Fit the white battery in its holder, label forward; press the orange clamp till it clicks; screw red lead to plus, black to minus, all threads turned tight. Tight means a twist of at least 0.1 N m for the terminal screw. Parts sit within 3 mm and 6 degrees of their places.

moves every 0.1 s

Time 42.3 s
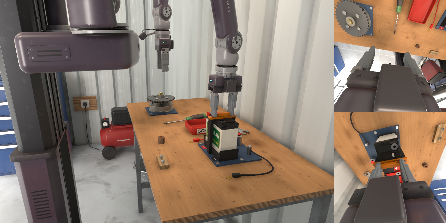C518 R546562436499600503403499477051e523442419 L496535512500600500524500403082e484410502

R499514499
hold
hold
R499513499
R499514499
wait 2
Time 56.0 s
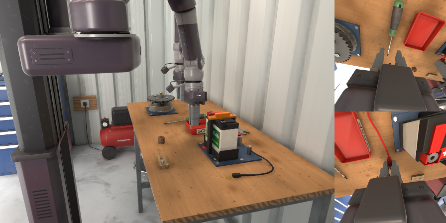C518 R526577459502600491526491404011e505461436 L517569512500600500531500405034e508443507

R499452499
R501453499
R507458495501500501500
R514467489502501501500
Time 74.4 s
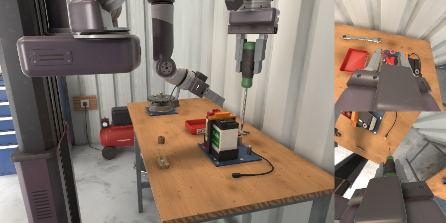C518 R548519388500600500583500444030e505407385 L547553450582553520524500403048e490455445

L499502499
L500506498
L500512498
L500514499
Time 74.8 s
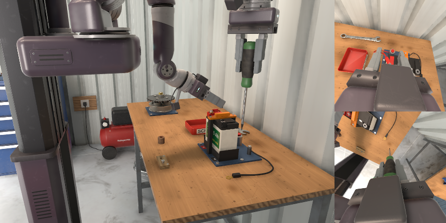C518 R548519388500600500583500444030e505407385 L547556450582553520524500403048e490457444

L499513500
L499509500
hold
hold
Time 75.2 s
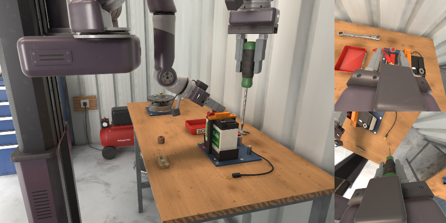C518 R548519388500600500583500444030e505407385 L548560449582553520524500403048e491462443

hold
hold
hold
R500495513499493500500 L499499498500499500490
R501491527499486500500 L499499496500499500480
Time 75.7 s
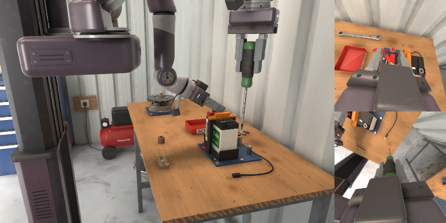C518 R548519389500600500585500447030e505407386 L548560449582553521524500403046e491461443

R502486543500478500500 L499499495
R502483554501473501500 L500498495
R502481560501470501500 L500497497
R500482561501471501500 L499497499
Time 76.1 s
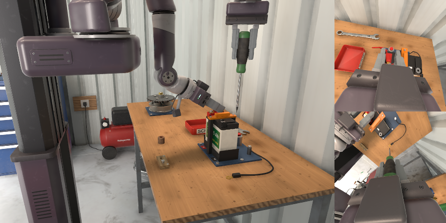C518 R550513410499600499598500479030e504406395 L548560447582553521525500403028e491461441

R496486559501477500500
R490491556501483500500
R484495552501490500500
R480498547
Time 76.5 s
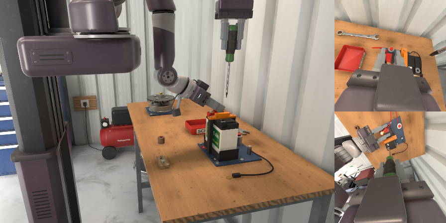C518 R547509433500600499600500505030e502407405 L548560447582553521525500403028e490461441

R481500538
R484501528
R490500516
hold
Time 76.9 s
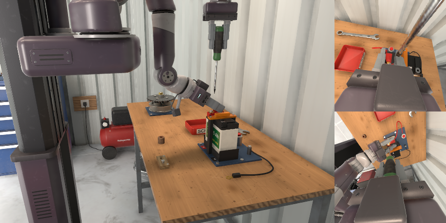C518 R541509445500600499600500506030e500408410 L548560447582553521525500403028e490461441

hold
hold
R499499500
R499499500500499500500
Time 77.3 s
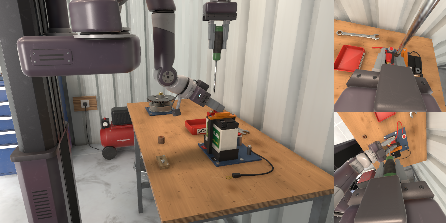C518 R541509445499600500600501506030e500408410 L548560447582553521525500403028e490461441

hold
R499499500500500500500
hold
hold
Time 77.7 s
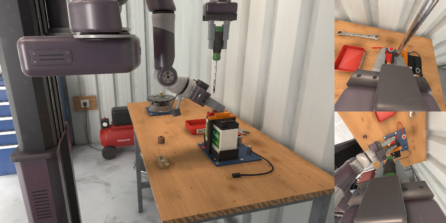C518 R541509445499600500600501506030e500408410 L548560447582553521525500403028e490461441

L499499499
hold
hold
hold
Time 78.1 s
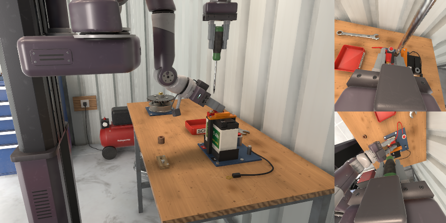C518 R541509445499600500600501506030e500408410 L548560447582553521525500403028e490461441

R494507502500499499500
R490515503500499498500
R491522502
R496525501500500499500
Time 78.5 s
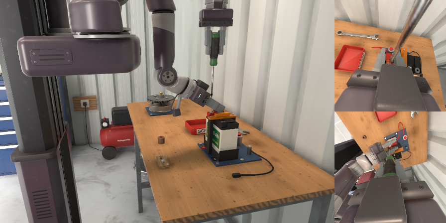C518 R538515446501600500600499507030e501410412 L548560447582553521525500403028e490461441

R499524500
R500520500
R499511500
hold
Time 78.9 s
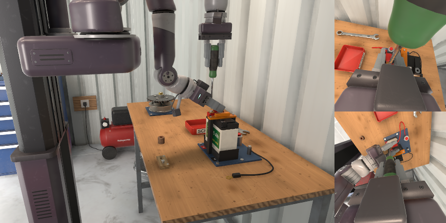C518 R539523446501600499600499507030e504414415 L548560447582554521525500403028e490461441

hold
hold
hold
hold
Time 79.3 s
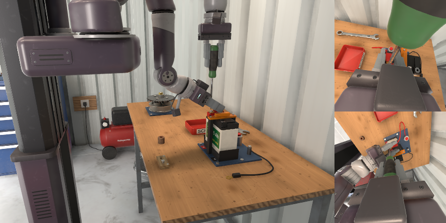C518 R538523446501600500600499507030e504414415 L548560447582553521525500403028e490461441

hold
hold
hold
hold
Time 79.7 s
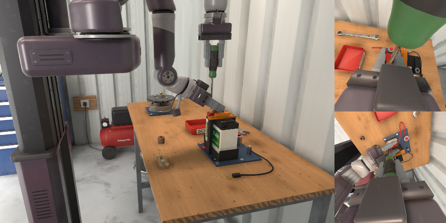C518 R538523446501600500600499507030e504414415 L548560447582553521525500403028e490461441

R499499501 L499499500500500500493
hold
R499501501
R499502500
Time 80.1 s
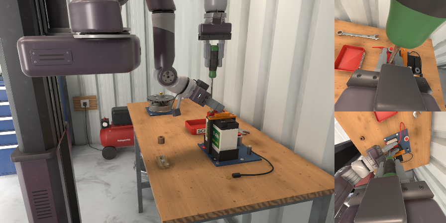C518 R538523446501600500600499507030e504414416 L548560447582554521525500403021e490461441

R499503500
R499503500
hold
hold
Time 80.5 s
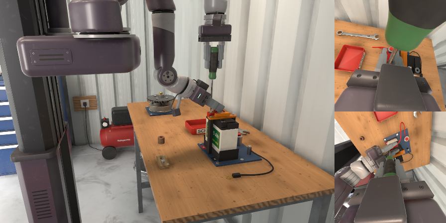C518 R538524446501600499600499507030e504415416 L548560447582554521525500403021e490461441

hold
R499500500
R501500500
R503500500
R505500500
